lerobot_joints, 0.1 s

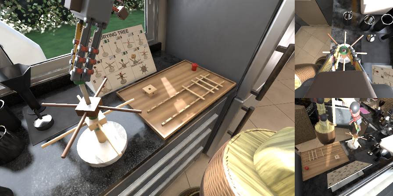R joints -25 0 22 91 32 62 -87, 485 356 340, -7 49 -87, 99 13 0, 30. Torso joints 258. Camera 115 404 536, 61 -43 -67, -58 -81 -1
{"j1.pos": -25.0, "j2.pos": -0.4, "j3.pos": 22.1, "j4.pos": 91.0, "j5.pos": 32.1, "j6.pos": 61.8, "j7.pos": -86.8, "grip.pos": 23, "t1.pos": 257.9}

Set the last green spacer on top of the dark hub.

{"j1.pos": -25.0, "j2.pos": -0.4, "j3.pos": 22.5, "j4.pos": 91.3, "j5.pos": 32.4, "j6.pos": 61.2, "j7.pos": -87.1, "grip.pos": 15, "t1.pos": 257.9}
